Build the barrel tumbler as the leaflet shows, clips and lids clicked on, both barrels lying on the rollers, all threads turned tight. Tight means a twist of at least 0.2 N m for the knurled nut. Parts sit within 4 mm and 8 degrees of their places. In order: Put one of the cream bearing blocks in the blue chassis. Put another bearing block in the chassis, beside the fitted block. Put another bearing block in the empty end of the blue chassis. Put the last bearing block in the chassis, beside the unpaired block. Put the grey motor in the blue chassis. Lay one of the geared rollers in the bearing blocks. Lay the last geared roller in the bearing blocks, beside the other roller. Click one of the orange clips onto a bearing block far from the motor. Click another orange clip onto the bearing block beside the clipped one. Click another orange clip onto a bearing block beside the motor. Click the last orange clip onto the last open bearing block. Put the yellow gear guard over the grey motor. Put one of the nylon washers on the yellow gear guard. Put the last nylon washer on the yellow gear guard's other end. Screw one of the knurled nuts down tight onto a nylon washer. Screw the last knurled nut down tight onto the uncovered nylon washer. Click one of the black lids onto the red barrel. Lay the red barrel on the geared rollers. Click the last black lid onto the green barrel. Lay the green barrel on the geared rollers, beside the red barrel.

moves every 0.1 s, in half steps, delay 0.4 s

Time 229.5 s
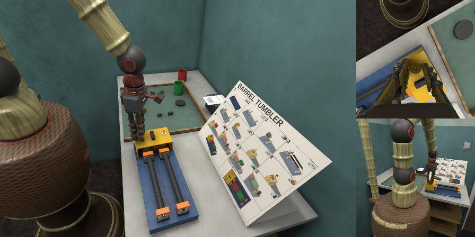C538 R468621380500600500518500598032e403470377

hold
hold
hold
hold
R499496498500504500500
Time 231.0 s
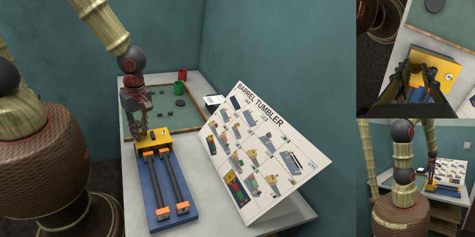C538 R468621380499600500588500547025e404470377

R498498497502606499500
R498498497500606500500
R499498498500606500500
R497498499500606500500
R497498499500606500500
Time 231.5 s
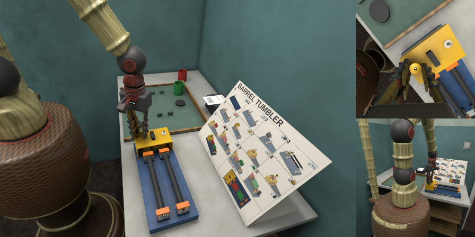C538 R468621380500600501589500454025e404470377

R497498499500608500500
R497498499502608499500
R497498499502606499500
R497498499502606499500
R497498499502606499500
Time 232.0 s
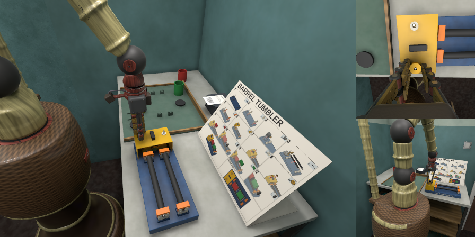C538 R468621380500600500513500401024e404470377

R497498499502606499500
R497498499502606499500
R497498499502606499500
R497498499502606499500
R497498499502608499500
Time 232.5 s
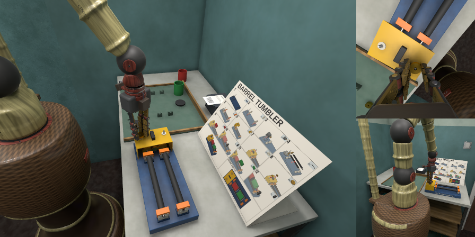C538 R468621380500600500426500433025e404470377

R497498499502608499500
R497498499502606499500
R499498498502606499500
R499498498500606500500
R499498498500602500500
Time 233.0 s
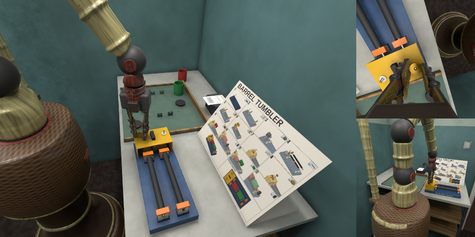C538 R468621380499600500403499524025e404470377

R499498498500586500500
R499498498500566500500
R499498498500538500500
hold
hold
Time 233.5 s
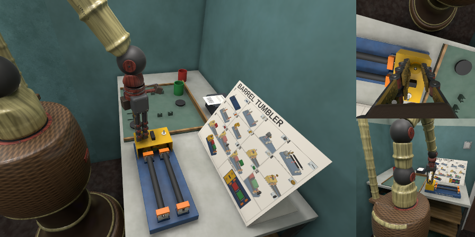C538 R468621380499600500459500591024e404470377

hold
R499498498500500500510
R499498498500500500507
hold
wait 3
R497496499500486500500
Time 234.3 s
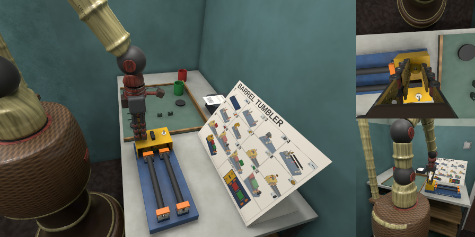C538 R468621380499600500475500597024e404470377

R497496499500464500500
R497498499499438498500
R497498499499414498500
R496498498500400500500
R498496497500394500500
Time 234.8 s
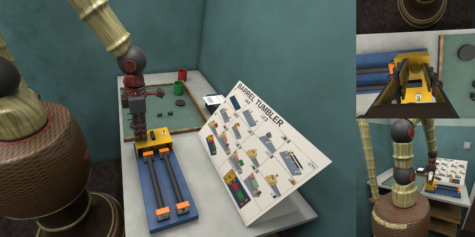C538 R468621380499600500468500595032e404470377

R499496498500394500500
R499496498500394500500
R499498498500394500500
R499498498500394500500
R499498498500394500500
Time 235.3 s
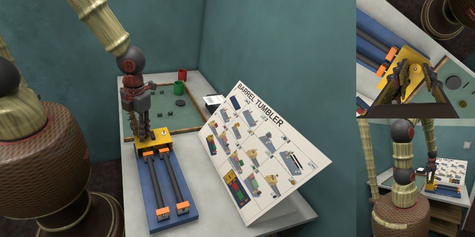C538 R468621380500600500409500540032e403470377

R498496497500394500500
R496498498500394500500
R497498499500394500500
R499498498497394499500
R499496498499394498500
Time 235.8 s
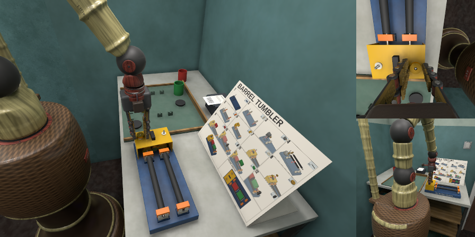C538 R468621380500600500415500448032e404470377

R499496498500394500500
R499496498500394500500
R499498498500394500500
R497498499500394500500
R499498498497394499500
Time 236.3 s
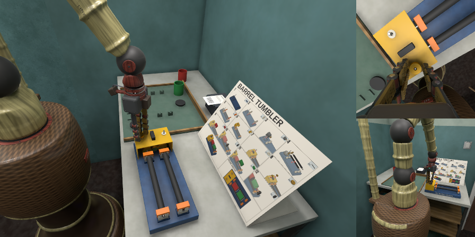C538 R468621380500600500494500400032e403470377

R499496498499394498500
R497496499500394500500
R497498499500394500500
R499498498500394500500
R499498498500394500500
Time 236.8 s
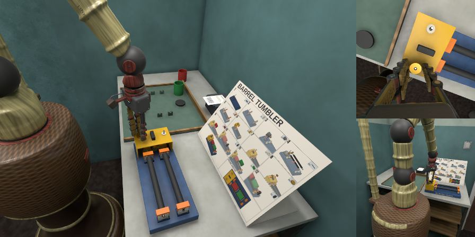C538 R468621380500600500579500439032e404470377

R499496498499394498500
R497498499499394498500
R497496499500394500500
R497498499500394500500
R500496500500404500500
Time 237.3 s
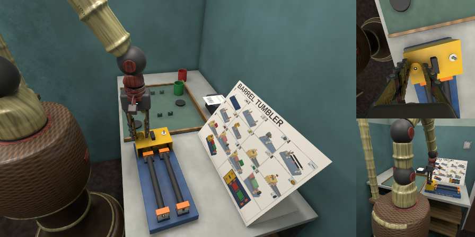C538 R468621380500600500595500530032e404470377

R497498499500422500500
R497496499500448500500
hold
hold
R499498498500500500500
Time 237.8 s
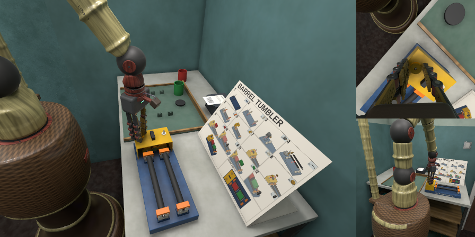C538 R468621380500600500534500594032e404470377

R499498498500500500483
hold
hold
hold
hold
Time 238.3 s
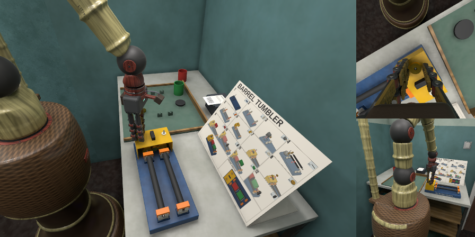C538 R468621380499600500519500598032e404470377

hold
hold
hold
hold
hold
R499496498499512498500
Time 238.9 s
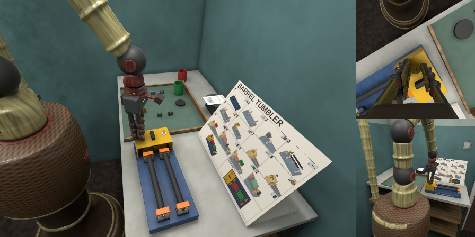C538 R468621380499600500519500598025e404470377

R499496498499534498500
R499496498500562500500
R499498498500588500500
R499498498500602500500
R499498498500606500500
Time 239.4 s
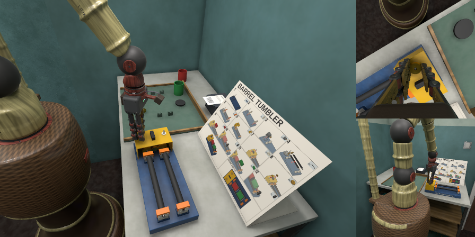C538 R468621380500600500525500597024e404470377

R499498498502606499500
R499498498502606499500
R499498498502606499500
R498498497502606499500
R498498497502606499500
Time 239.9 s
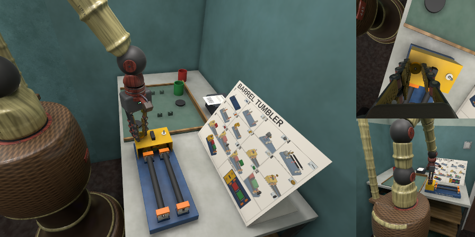C538 R468621380500600500589500547024e404470377

R498498497502606499500
R497498499500606500500
R497498499500606500500
R497498499502608499500
R497498499502608499500
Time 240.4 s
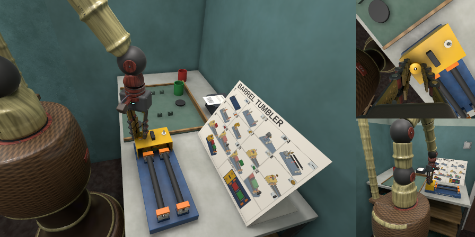C538 R468621380500600500589500454024e404470377

R497498499500606500500
R497498499500606500500
R497498499502606499500
R497498499502606499500
R497498499502606499500
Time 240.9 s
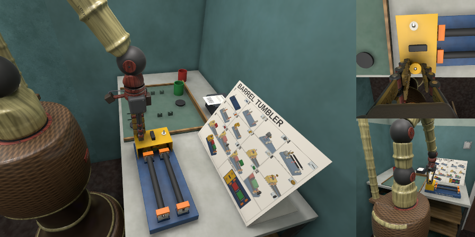C538 R468621380500600500512500401024e404470377

R497498499502606499500
R497498499502606499500
R497498499502606499500
R497498499502606499500
R499498498502608499500
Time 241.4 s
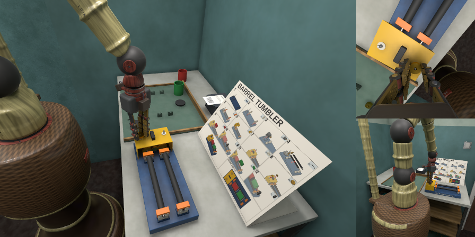C538 R468622380500600500425500433024e404470377

R499498498502608499500
R499498498502606499500
R499498498500606500500
R499498498500606500500
R499498498500596500500
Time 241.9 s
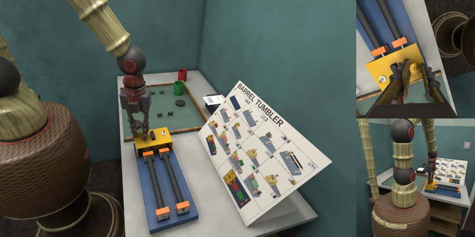C538 R468622380499600500403499524024e404470377

R499498498500578500500
R499498498500550500500
R499498498500522500500
R499498498500506500500
hold
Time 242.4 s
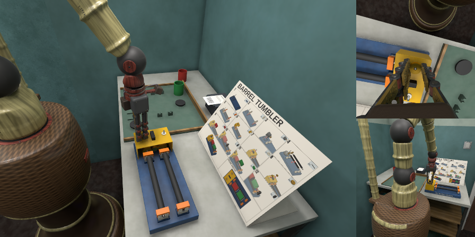C538 R468622380499600500460500591024e404470377

hold
R499498498500500500510
R499498498500500500507
hold
hold
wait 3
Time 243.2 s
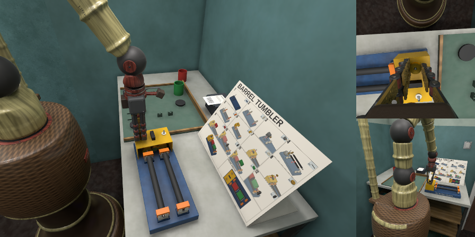C538 R468622380499600500475500597024e404470377

hold
R497496499499486498500
R497496499499464498500
R497498499500436500500
R498498497500410500500
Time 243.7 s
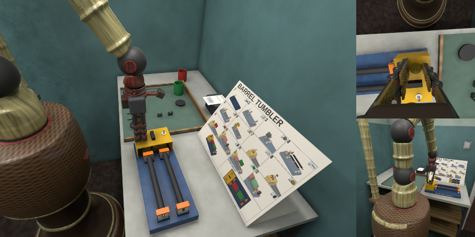C538 R468622380499600500475500597032e404470377

R498498497500394500500
R497496499500390500500
R497496499500390500500
R499496498500390500500
R498498497500390500500
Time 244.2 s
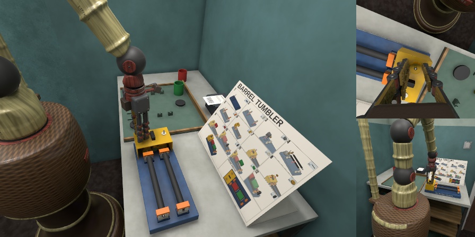C538 R468622380500600500423500563031e404470377

R499498498500390500500
R499498498500390500500
R499496498500390500500
R498496497500390500500
R499496498499390498500
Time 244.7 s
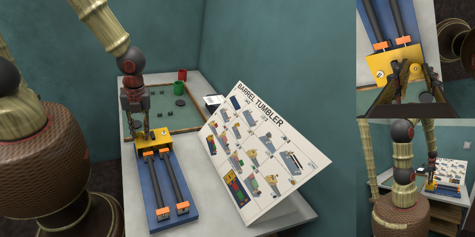C538 R468622380500600500405500469031e404470377

R497498499499390498500
R497498499498390501500
R499496498498390501500
R499496498500390500500
R499498498500390500500
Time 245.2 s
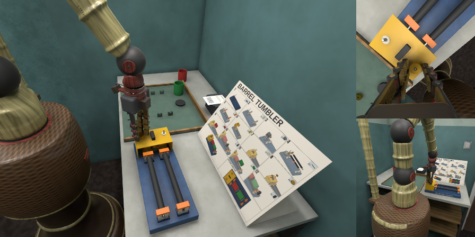C538 R468622380500600501475501403031e403470377

R499498498500390500500
R499496498500390500500
R497496499499390498500
R497496499499390498500
R497498499500390500500
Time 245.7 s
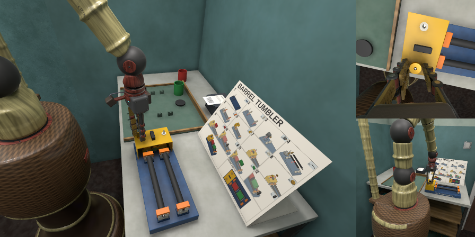C538 R468622380499600500568501427031e404470377

R499498498500390500500
R499498498500390500500
R497496499500400500500
R497496499500420500500
R497496499499446498500
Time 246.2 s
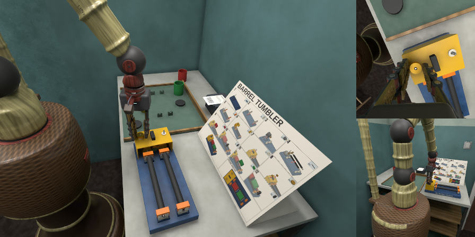C538 R468621380500600500598500518031e404470377

hold
R499498498500494500500
R499498498
R499498498500500500483
hold
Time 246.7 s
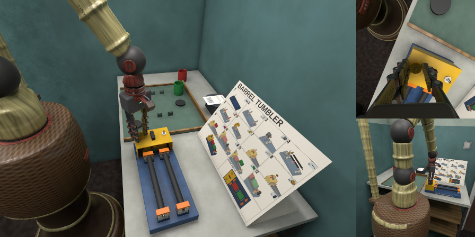C538 R468621380500600500570500572031e403470377

hold
hold
hold
hold
hold
hold
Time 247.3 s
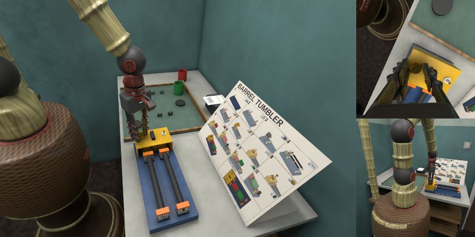C538 R468621380500600500570500572031e404470377

hold
hold
R497496499500514500500
R497496499500536500500
R497496499500564500500
